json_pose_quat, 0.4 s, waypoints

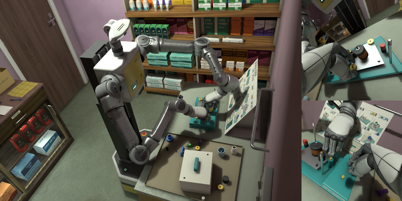R 544 -36 62, 4 29 -95, 97 23 11, 5, tips 17 41 135, 26 61 136, 7 62 135, -11 43 71. L 570 73 49, 0 0 -100, 93 36 0, 25, tips 15 -30 133, 25 -70 134, 3 -72 134, -11 -45 63. Base. Camera 832 -1060 1168, -39 65 -65, 91 37 -18
{"right": {"position": [0.544, -0.036, 0.062], "rotation": [0.076, -0.605, -0.782, -0.130], "gripper": 0.005, "thumb": [0.017, 0.041, 0.135], "index": [0.026, 0.061, 0.136], "middle": [0.007, 0.062, 0.135], "ring": [-0.011, 0.043, 0.071]}, "left": {"position": [0.570, 0.073, 0.049], "rotation": [0.000, 0.566, 0.824, -0.002], "gripper": 0.025, "thumb": [0.015, -0.030, 0.133], "index": [0.025, -0.070, 0.134], "middle": [0.003, -0.072, 0.134], "ring": [-0.011, -0.045, 0.063]}, "base": [0.000, 0.000, 0.000]}

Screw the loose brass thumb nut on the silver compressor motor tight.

{"right": {"position": [0.543, -0.036, 0.045], "rotation": [0.085, -0.607, -0.781, -0.121], "gripper": 0.013, "thumb": [0.017, 0.039, 0.135], "middle": [0.007, 0.075, 0.142]}, "left": {"position": [0.572, 0.071, 0.049], "rotation": [0.000, 0.321, 0.947, -0.002], "gripper": 0.031, "thumb": [0.015, -0.028, 0.134], "index": [0.026, -0.074, 0.135], "middle": [0.008, -0.075, 0.136], "ring": [-0.011, -0.043, 0.071]}}
